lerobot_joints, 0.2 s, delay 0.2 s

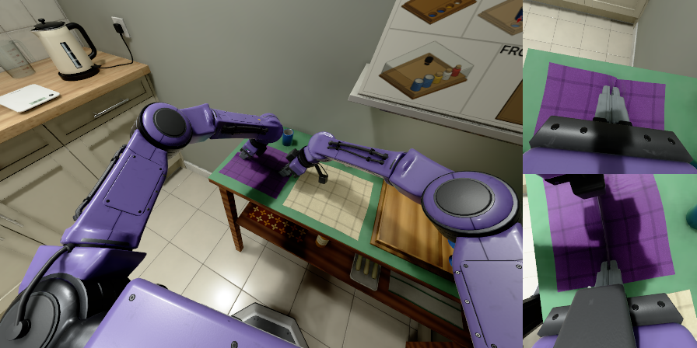R joints 103 -3 46 58 -12 -44 -40, 606 102 19, 11 53 -84, 98 -20 1, 4. L joints 105 16 42 63 -58 -90 -31, 640 278 19, 11 52 -84, 98 -19 1, 4. Torso joints 672. Base. Head 19 50. Camera 119 24 583, 61 21 -77, 33 -95 0
{"right_j1.pos": 102.9, "right_j2.pos": -3.0, "right_j3.pos": 45.9, "right_j4.pos": 57.8, "right_j5.pos": -11.7, "right_j6.pos": -43.9, "right_j7.pos": -40.3, "right_grip.pos": 4, "left_j1.pos": 105.2, "left_j2.pos": 15.8, "left_j3.pos": 42.0, "left_j4.pos": 63.5, "left_j5.pos": -58.2, "left_j6.pos": -89.6, "left_j7.pos": -31.2, "left_grip.pos": 5, "t1.pos": 671.6, "forward.pos": 0.0, "left.pos": 0.0, "turn_left.pos": 0.0, "pan.pos": 19.0, "tilt.pos": 50.1}

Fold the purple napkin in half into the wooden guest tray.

{"right_j1.pos": 102.6, "right_j2.pos": -3.2, "right_j3.pos": 46.0, "right_j4.pos": 57.1, "right_j5.pos": -11.4, "right_j6.pos": -44.8, "right_j7.pos": -40.1, "right_grip.pos": 7, "left_j1.pos": 105.0, "left_j2.pos": 15.7, "left_j3.pos": 42.0, "left_j4.pos": 63.2, "left_j5.pos": -57.9, "left_j6.pos": -89.5, "left_j7.pos": -31.6, "left_grip.pos": 7, "t1.pos": 671.1, "forward.pos": 0.0, "left.pos": 0.0, "turn_left.pos": 0.0, "pan.pos": 18.9, "tilt.pos": 50.1}
